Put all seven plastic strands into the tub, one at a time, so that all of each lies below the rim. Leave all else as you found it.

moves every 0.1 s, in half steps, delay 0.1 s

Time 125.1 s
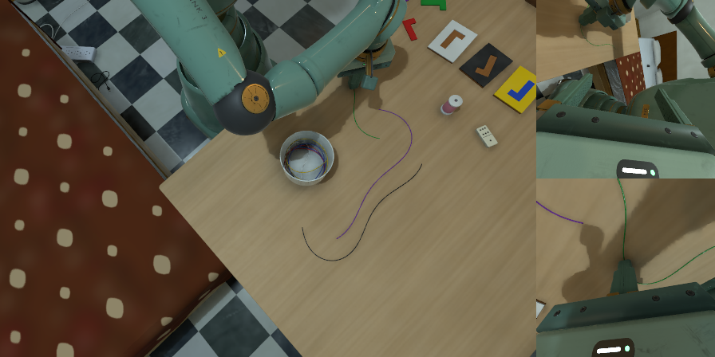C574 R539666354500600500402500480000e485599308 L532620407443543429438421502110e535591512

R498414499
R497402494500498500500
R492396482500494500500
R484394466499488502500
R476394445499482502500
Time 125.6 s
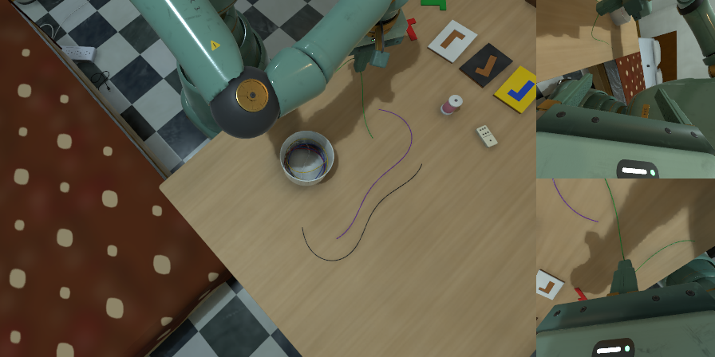C574 R538645352501600500402501478000e486588301 L532620407443543429438421502110e535591512

R467394424501474503500
R458400406501468503500
R453404391502462501500
R450408385500460500500
R449410387499460502500
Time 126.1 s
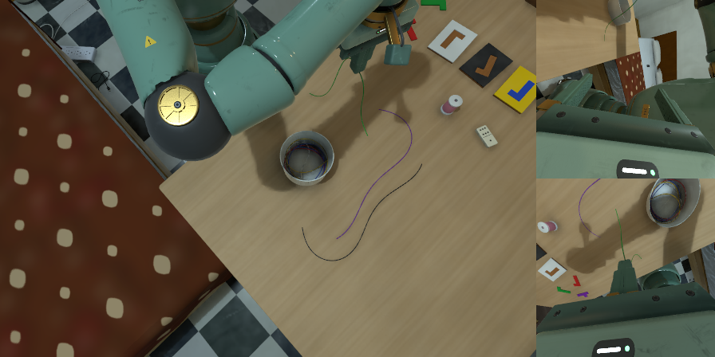C574 R528616329501600500412501452000e467569286 L532620407443543429438421502110e535591512

R454414397499464502500
R462424412499470502500
R471446433499478502500
R481470453499484502500
R488488473499490502500
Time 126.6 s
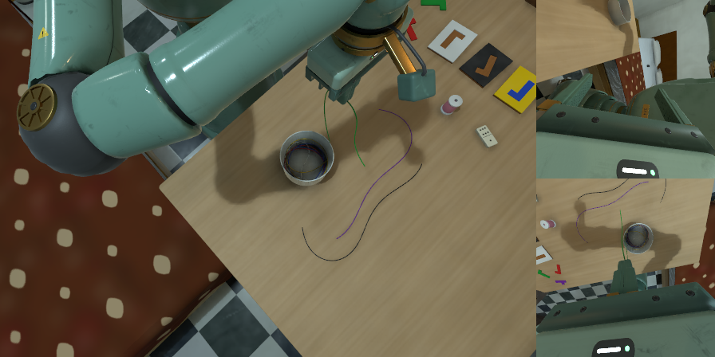C574 R518598307501600500428500430000e452560282 L532620407443543429438421502110e535591512

R493496487
R497500496500498500500
hold
hold
hold
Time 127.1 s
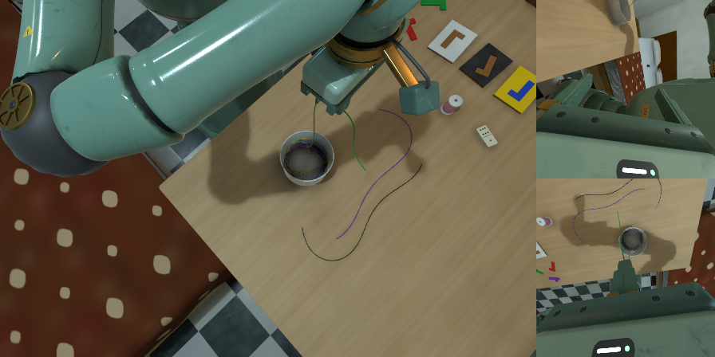C574 R517598304500600500431500427000e450560282 L532620407443543429438421502110e535591512

hold
hold
hold
R498498499
hold
